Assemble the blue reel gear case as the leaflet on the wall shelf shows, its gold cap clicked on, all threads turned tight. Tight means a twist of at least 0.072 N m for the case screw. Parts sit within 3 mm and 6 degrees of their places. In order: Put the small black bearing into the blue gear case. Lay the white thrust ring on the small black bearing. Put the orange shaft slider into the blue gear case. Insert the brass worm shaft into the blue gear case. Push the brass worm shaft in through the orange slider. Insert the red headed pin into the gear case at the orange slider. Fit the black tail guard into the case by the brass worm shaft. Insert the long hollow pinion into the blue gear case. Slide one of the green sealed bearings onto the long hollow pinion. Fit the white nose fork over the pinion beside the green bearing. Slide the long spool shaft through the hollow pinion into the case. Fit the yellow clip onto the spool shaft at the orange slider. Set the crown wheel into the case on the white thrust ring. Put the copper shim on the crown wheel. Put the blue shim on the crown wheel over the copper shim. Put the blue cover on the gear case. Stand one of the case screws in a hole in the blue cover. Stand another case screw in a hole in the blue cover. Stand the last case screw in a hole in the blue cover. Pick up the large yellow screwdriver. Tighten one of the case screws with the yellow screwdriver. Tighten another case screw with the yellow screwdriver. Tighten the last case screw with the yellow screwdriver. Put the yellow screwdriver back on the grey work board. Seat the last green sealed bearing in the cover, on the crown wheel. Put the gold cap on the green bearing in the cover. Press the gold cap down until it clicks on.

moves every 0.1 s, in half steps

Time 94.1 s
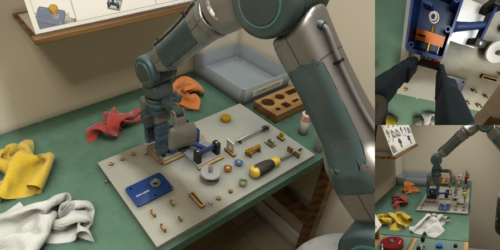C537 R480659427501600500556499417043e531536372

hold
R501502498
R501504498
R501504498
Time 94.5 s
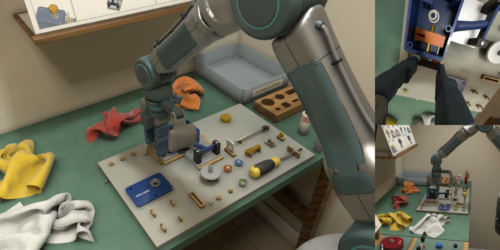C537 R480661427501600500556499417043e530536372

R503502499
R503502499
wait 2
R501498498
hold
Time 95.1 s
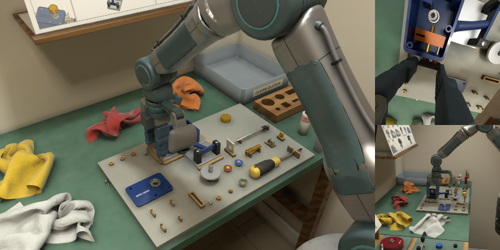C537 R481661427501600500556499417043e530537372

hold
hold
R501498498500500500506
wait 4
R501498498
R502496497
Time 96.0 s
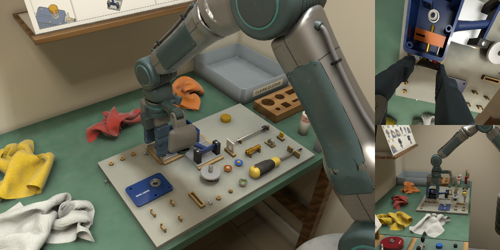C537 R480661427501600500556499417049e530537372

R502490497
R502482497
R501472498
R501470498
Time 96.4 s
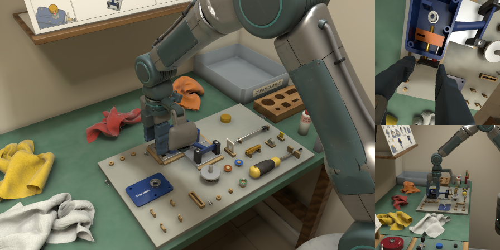C537 R481658427501600500556499417049e531535371

R503476499
R503484499
hold
hold
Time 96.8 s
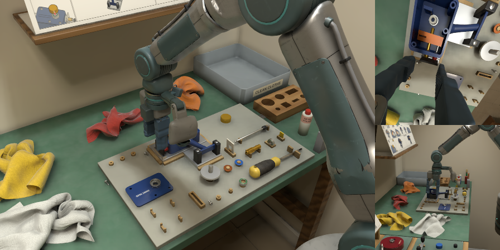C537 R481655427501600500556499417049e532534370

hold
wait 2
R510492500500502500491
R523488501500506500480
R553486504502514501500
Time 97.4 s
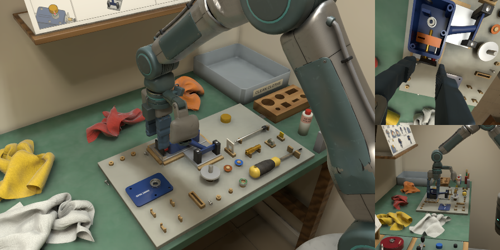C537 R483654427501600500555499416040e534533370

R584488507502522501478
R607492509503528502500
R617500511504530502492
R621504511504532502500
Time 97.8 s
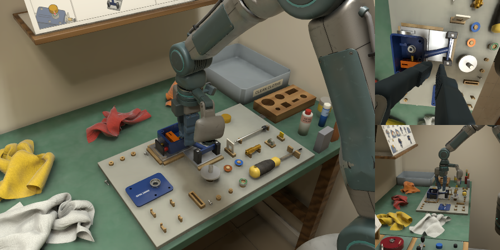C537 R503653429500600502538502408009e545527368

R621504511502532501500
R619506510503532499500
R614508509504530499500
R592518508504526499500
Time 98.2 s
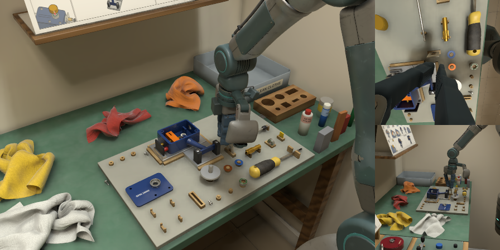C537 R527655432499600504516504401009e556523367

R568526505502518498500
R536528502500510498500
R514520499
R502508498
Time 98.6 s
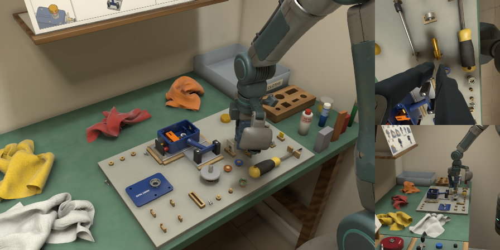C537 R537660432499600504507504400009e559524370

hold
hold
hold
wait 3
R498498496
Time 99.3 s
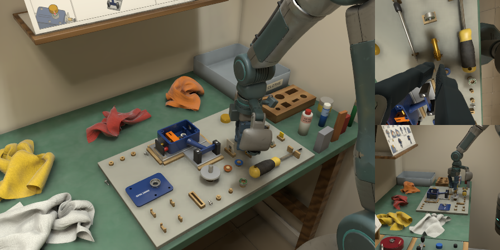C537 R537661432500600505507505400009e559524370

hold
hold
hold
R500502498
R500510500
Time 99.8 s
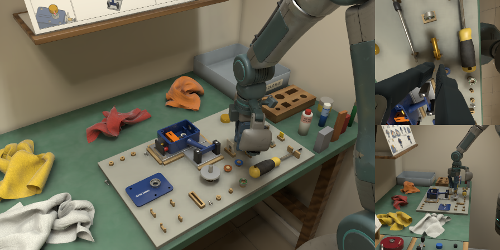C537 R537661432500600505507505400009e558525370

R500520500
R500526500
R504522502
R508514503
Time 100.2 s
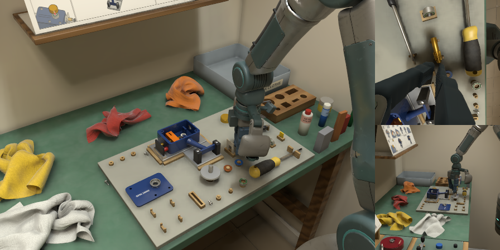C537 R537666433500600504507504400009e557527374

R510504503
R508498503
R506496502
R504498502
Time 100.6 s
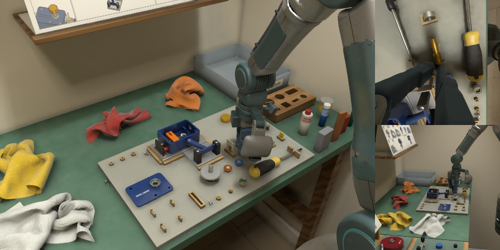C537 R538667434500600504507504400009e558527375

hold
hold
hold
R498496496
R498494496
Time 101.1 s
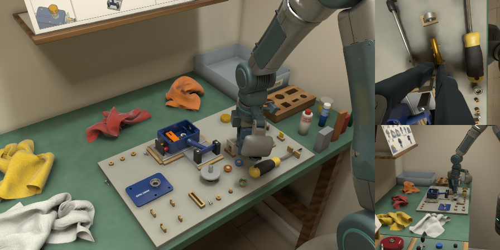C537 R539667434500600504507504400009e558527375

R498490496
R498484496
R498480496
R498482498
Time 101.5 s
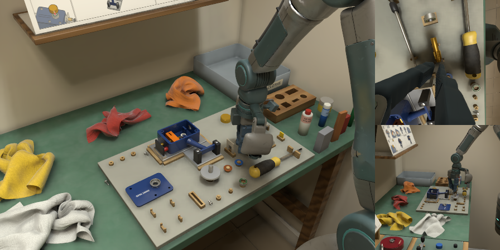C537 R538664434500600505507505400009e558526373

R498486498
hold
hold
hold
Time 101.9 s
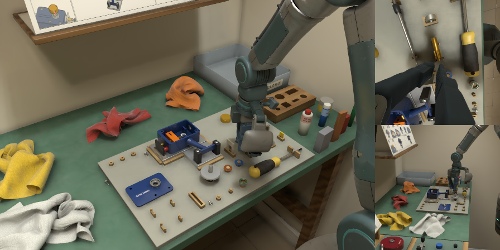C537 R538663434500600505507505400009e558526372

R504492498500498500503
R508488501496492500506
R524488506488480497500
R539490512482468494500
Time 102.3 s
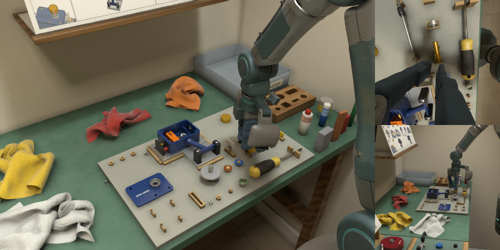C537 R541661435501600499517499402015e560526373

R552494518477458491500
R558496518473454490500
R557502519474454490500
R550504515478460491500
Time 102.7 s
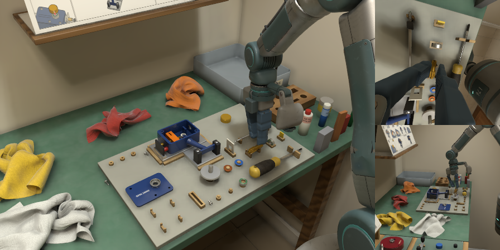C537 R552661439508598484544482412015e562531382

R534506507486474493503
R517504503493486496500
R505502499499494497503
R501500498
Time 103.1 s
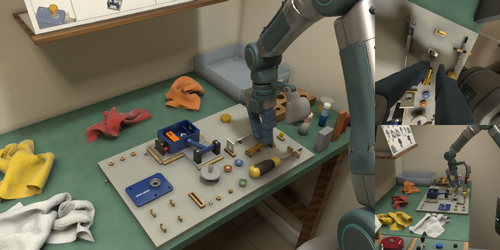C537 R556663440514597478555474420018e562535386

hold
hold
hold
R499502497
R499508497
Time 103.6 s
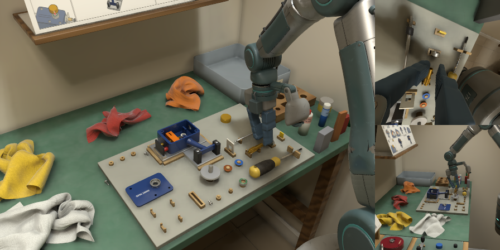C537 R556663440514597479555474420018e562535386

R498516499
R497522501
R497522501
R498516499500502500500
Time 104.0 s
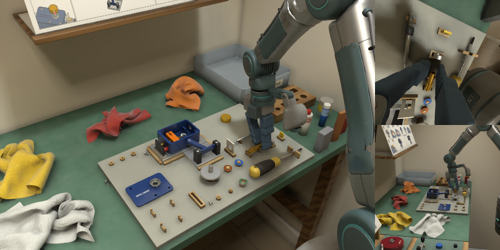C537 R556668441514597478554474420018e561537389

R498506499
R500502500500500500500
hold
hold
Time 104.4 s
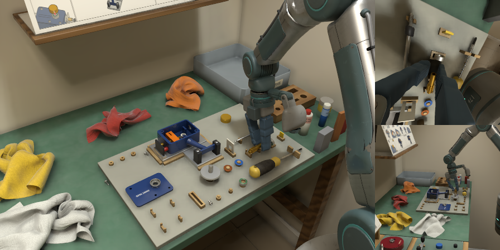C537 R556669441514596478554474420018e561538390

hold
R499496497500500500489
hold
hold
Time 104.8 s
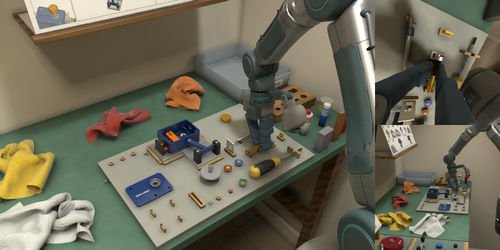C537 R556669441514596478554474420011e561538390

R499498497
hold
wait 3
R499494497
R499486497
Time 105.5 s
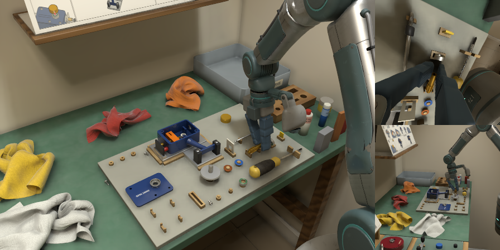C537 R556669441514596478554474420011e561538390

R496474500
R490464505501500498500
R467460519502500497500
R441462533503502495500
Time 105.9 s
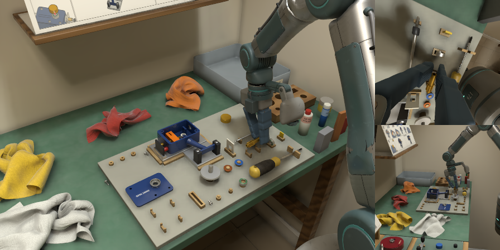C537 R553662443515597479554474420011e560536388

R417468544503502495500
R407472555506502494500
R401474556506500494500
R402474555506500494500
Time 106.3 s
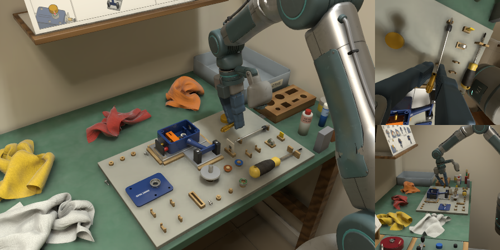C537 R537657453520596481552473419011e550542391

R410480550506500494500
R423490544506502494500
R449512529
R472530516503500499500
